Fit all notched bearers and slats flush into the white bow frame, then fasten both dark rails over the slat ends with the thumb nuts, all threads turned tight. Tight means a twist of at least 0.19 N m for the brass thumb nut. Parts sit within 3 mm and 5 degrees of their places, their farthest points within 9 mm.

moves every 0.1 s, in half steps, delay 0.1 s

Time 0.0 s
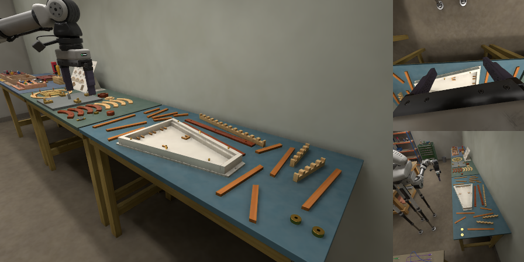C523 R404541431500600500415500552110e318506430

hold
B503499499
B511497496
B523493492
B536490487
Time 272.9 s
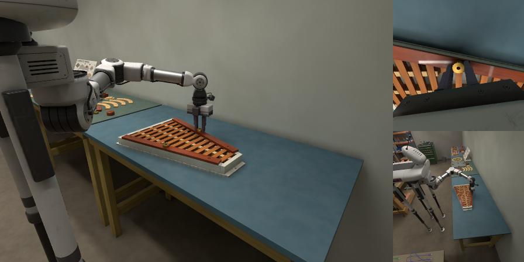C523 R501603496500600499576500435026e413532487

R502500501500618500500
R502500501500618500500
R502500501500618500500
R502500501500618500500
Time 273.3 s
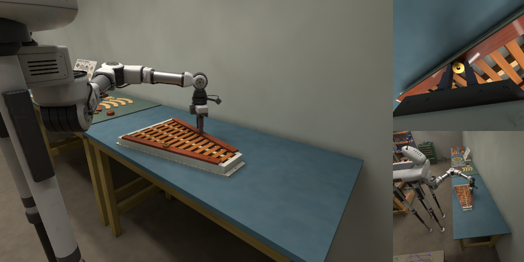C523 R501603496500600499503499400026e412536487

R502500501500620500500
R502500501500620500500
R500500500500618500500
R501500498500618500500
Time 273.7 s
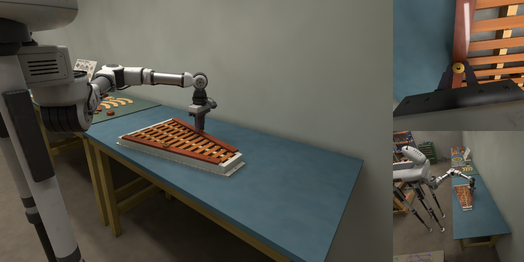C523 R502603496500600499427499431026e412538488

R501500498500618500500
R501500498500618500500
R501500498500618500500
R501500498500618500500
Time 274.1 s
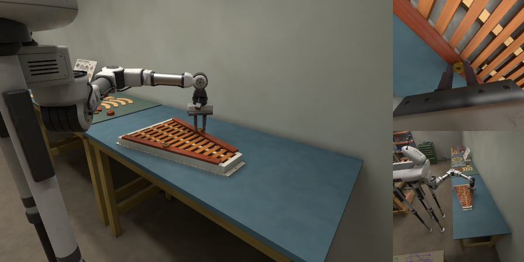C523 R502603496500600500400500507026e412539488

R500500500500618500500
R500500500500618500500
R498500499500618500500
R498500499500612500510
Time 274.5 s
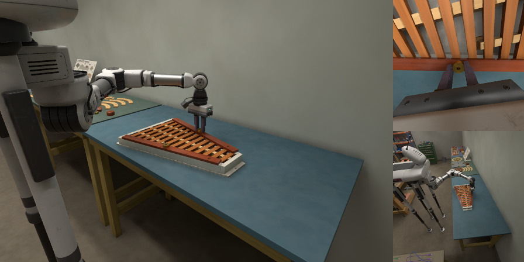C523 R502603496500600500438500579026e412540488

R498500499500572500509
R498500499500530500500
hold
hold
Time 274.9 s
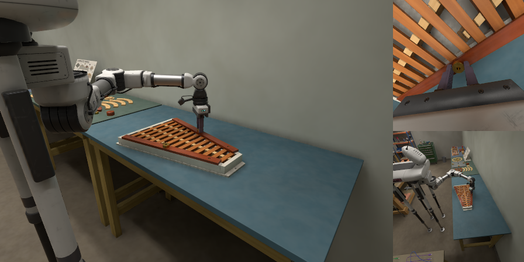C523 R502603496500600500477500597033e412541488

R500500500
hold
hold
R500500500500452500500
R500500500500406500500e500500500
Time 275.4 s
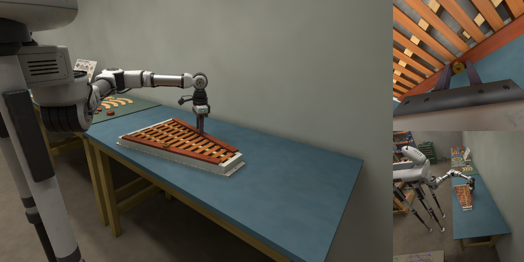C523 R502603496500600500475500597035e412541488

R500500500500384500500
R500500500500384500500
R500500500500382500500
R500500500500382500500
